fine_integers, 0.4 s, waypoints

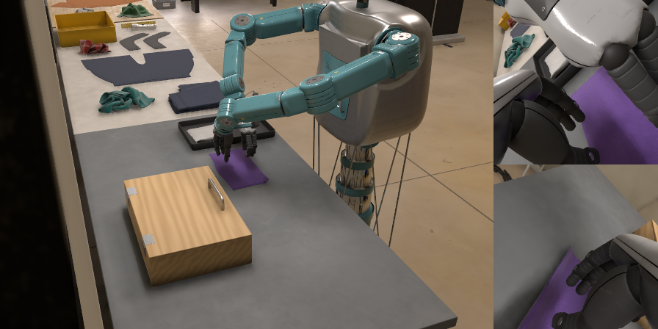R 447 11 913, 0 1 -100, 0 100 1, 35, tips 15 22 124, 21 72 125, 4 72 125. L 532 12 912, 0 -1 -100, 0 100 -1, 35, tips 15 -22 124, 21 -72 125, 4 -72 125. Base. Camera 1010 1498 1736, -31 -82 -48, -94 35 0
44692,1086,91259,73,31389,208,3480,1454,2208,12397,2132,7183,12523,402,7194,12533,53180,1216,91210,-22,-31407,120,3485,1495,-2206,12434,2112,-7191,12544,365,-7190,12542,0,0,0

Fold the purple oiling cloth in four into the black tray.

44732,1104,86705,85,31384,213,3499,1465,2184,12399,2130,7187,12521,404,7198,12529,53319,1298,86624,-3,-31415,113,3501,1505,-2184,12435,2111,-7196,12541,367,-7195,12538,5,-5,0
